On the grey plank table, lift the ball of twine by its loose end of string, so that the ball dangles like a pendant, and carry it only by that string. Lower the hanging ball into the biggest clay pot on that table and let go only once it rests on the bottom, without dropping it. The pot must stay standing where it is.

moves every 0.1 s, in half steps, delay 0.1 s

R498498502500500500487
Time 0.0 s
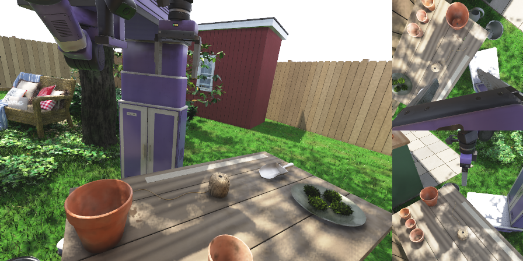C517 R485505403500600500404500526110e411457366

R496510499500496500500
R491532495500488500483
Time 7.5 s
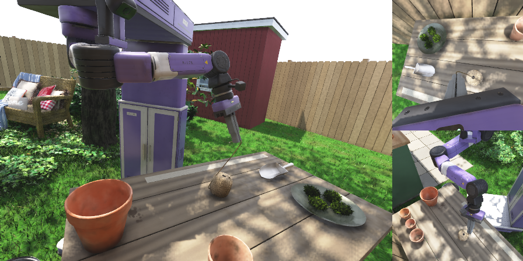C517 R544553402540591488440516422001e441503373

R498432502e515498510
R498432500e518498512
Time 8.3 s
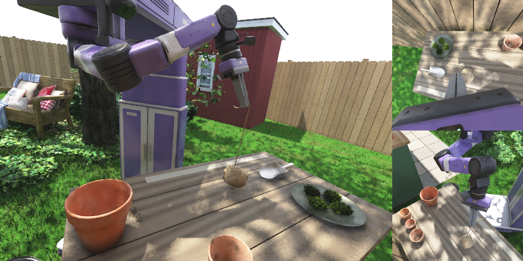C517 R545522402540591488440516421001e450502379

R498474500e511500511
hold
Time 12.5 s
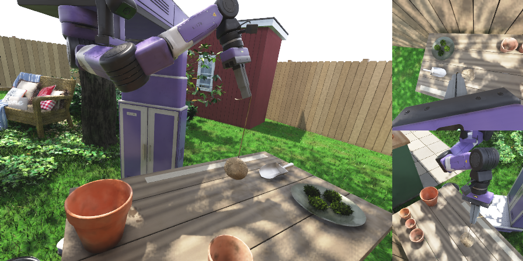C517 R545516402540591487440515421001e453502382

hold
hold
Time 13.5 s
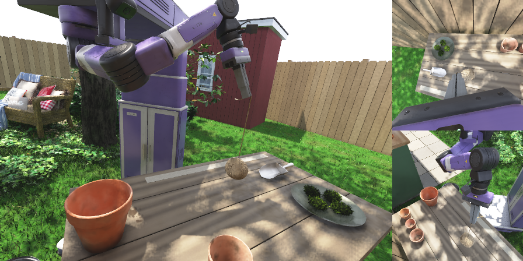C517 R545516402540591487440515421001e453502382

hold
hold
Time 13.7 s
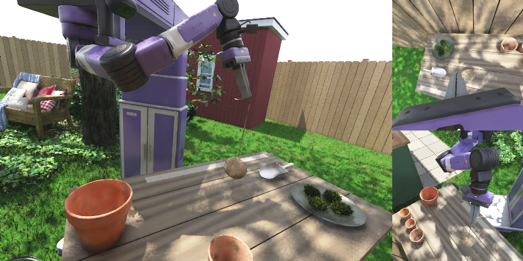C517 R545516402540591487440515421001e453502382

hold
hold
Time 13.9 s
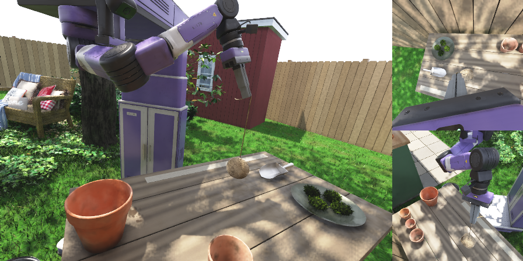C517 R545516402540591487440515421001e453502382

R492496497
R483496492
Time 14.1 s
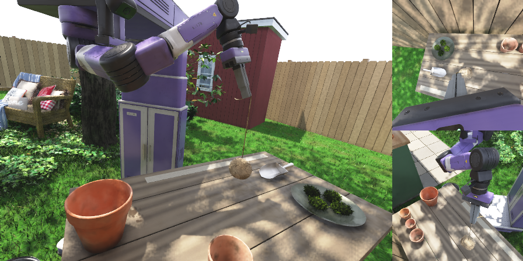C517 R545516402540591487440515421001e453502382

R476496489
R470494484e473500477
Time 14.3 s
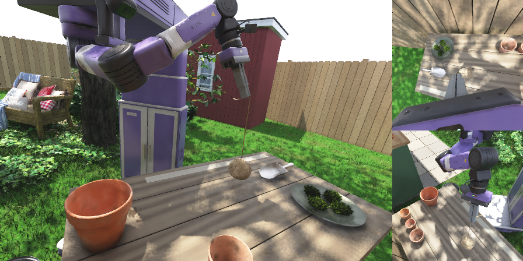C517 R543516401540591487440515421001e452502381

R461490479e468492472
R454484474
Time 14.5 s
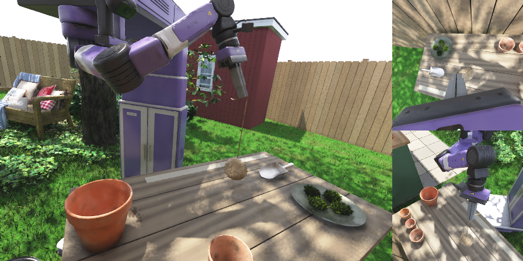C517 R540516400540591487440516421001e449502379

R448480470e458498469
R439474466e440476457
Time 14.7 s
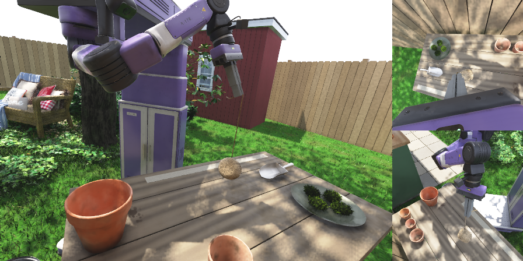C517 R535515397541590487440515421001e445502375

R430470461e421452448
R424464457
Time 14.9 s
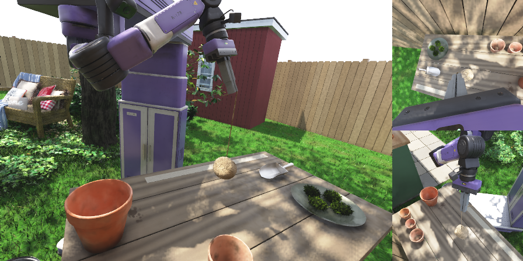C517 R529512393541590487440516421001e439500371

R419458454500500502500
R417458452503500506500
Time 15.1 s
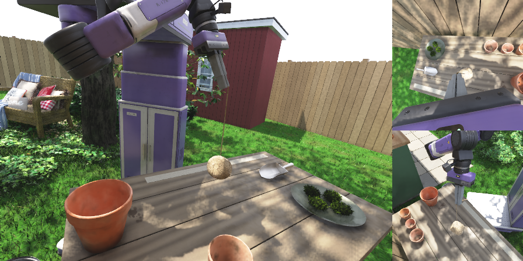C517 R521509388541590487440515421001e430495366

R415454453503500508500
R415454453503500510500
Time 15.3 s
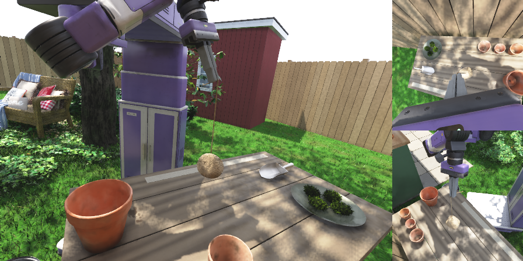C517 R512504382539591487440515422001e424494363

R415456453504500512500e378380476
R415458453504502512500e331310490
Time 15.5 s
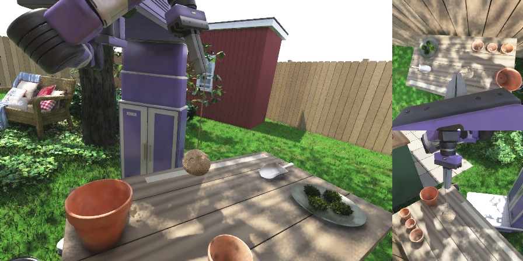C517 R502500377536592488439514422001e418492360

R409460449506504513500e372370505
R415466453506502513500e421440510
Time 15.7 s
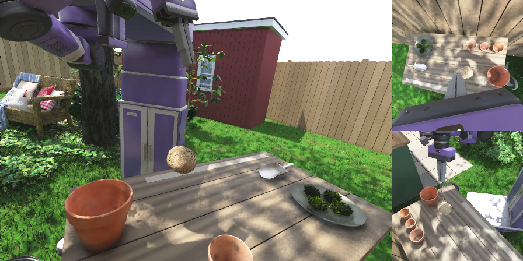C517 R493496371532594489438512422001e399472358

R419478452506500513500e431466509
R415484451506500513500e441478508
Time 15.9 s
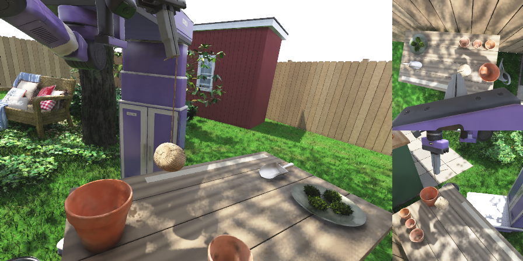C517 R484493366527596491437510423001e391465359

R417490452504502514500e448488507
R422494456504502514500e447474513
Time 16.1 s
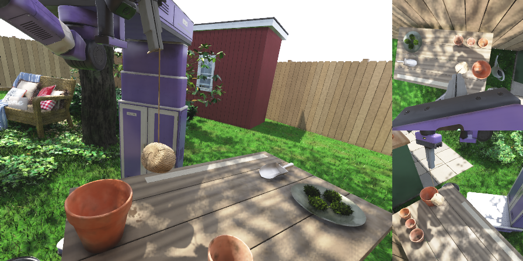C517 R475491360522597493437509423001e384463360

R428496461504502514500e455472514
R435494464504500514500e471486510
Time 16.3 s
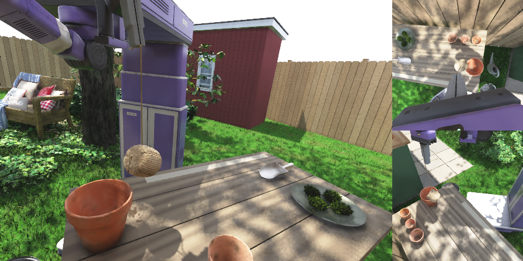C517 R466491355518598494436507424001e378460361

R446494469504500514500e485494506
R452496474504502514500e489492506
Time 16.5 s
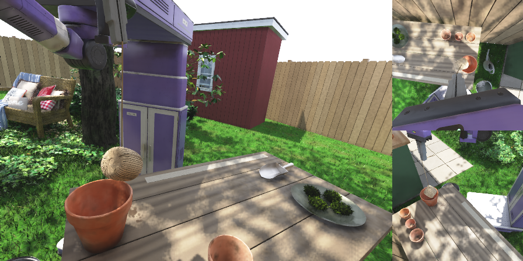C517 R459490351513599496435505424001e374459363

R461502479504502512500e489484507
R467510482503500510500e485478512
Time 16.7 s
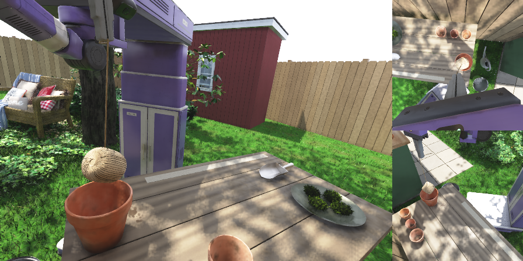C517 R454490348508600498435503424001e373458363

R474524489501500510500e489492506
R481542492501502508500e493514495
